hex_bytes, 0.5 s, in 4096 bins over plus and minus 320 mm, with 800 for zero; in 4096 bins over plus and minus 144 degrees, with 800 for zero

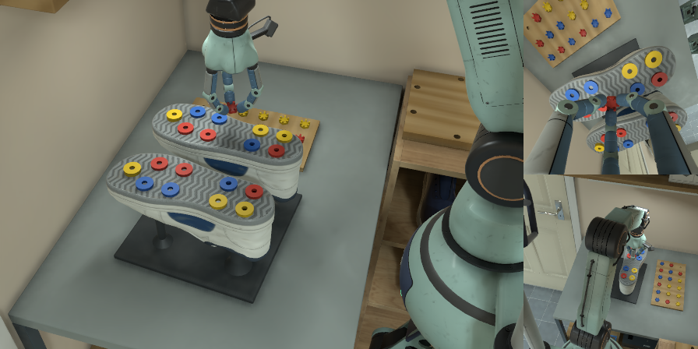R -46 640 842, 0 100 2, 21 2 -98, 17, tips 0 -15 147, 15 9 146, -14 9 147. Base. Camera 895, 1 70 72, 100 -1 0

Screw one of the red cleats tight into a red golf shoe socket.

818B498528027FF6FBFBC8008008008037F9803800800800800800800
